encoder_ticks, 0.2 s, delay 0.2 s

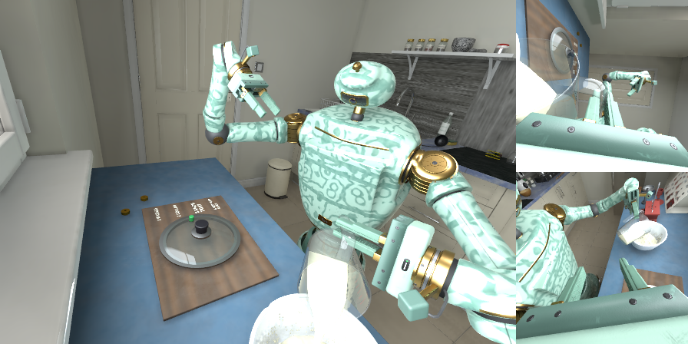R joints 92 34 -17 109 -102 127 -56, 415 -134 406, -13 81 -57, 99 16 1, 62. L joints 62 49 -24 94 -71 90 -6, 542 194 275, -1 -99 -11, -19 -10 98, 10. Torso joints 184. Base. Camera 912 311 526, -67 -61 -42, -71 69 12
3094,2433,1850,3285,884,3490,1412,62,2759,2606,1774,3112,1244,3070,1979,10,184,0,0,2048

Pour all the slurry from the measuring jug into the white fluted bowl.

3094,2433,1850,3285,884,3490,1413,62,2790,2581,1761,3030,1263,3108,1992,0,184,0,0,2048
